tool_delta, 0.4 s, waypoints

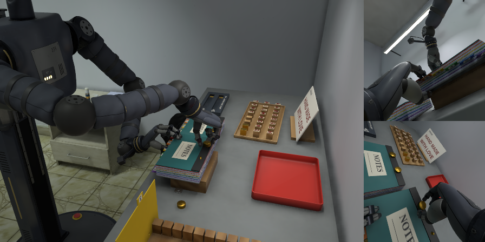R 74 544 925, -1 100 0, 94 1 35, 16, tips 15 25 124, 15 69 125, 6 43 70, -9 41 62, -22 39 56. L -27 585 992, 94 17 -30, -16 99 4, 34, tips 15 -21 124, 23 -71 125, 7 -71 125, -11 -43 55, -22 -42 51. Base. Camera 1433, -1 45 89, 100 2 0

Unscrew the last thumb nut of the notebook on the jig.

R500500498500501592499t500500500i500500501m500500502r499500503l500500503 L499500499497500500485t505453478i499522493m498519493r501500499l501500500 B500500500
